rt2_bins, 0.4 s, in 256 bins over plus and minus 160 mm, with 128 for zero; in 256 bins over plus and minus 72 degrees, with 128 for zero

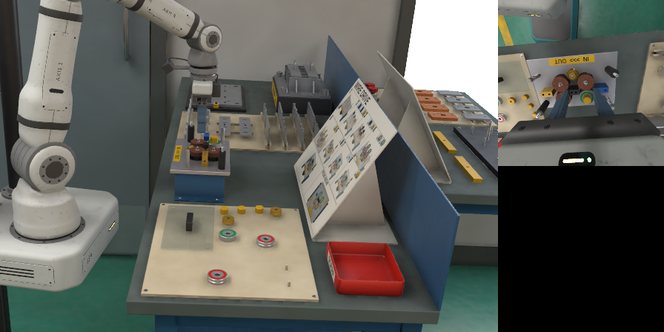R 353 291 140, 1 -1 -100, -16 99 -1, 46. Base. Camera 641 -1261 685, -10 92 -38, 99 13 6

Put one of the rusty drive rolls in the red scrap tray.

0 123 133 101 128 128 128 149 128 128 128
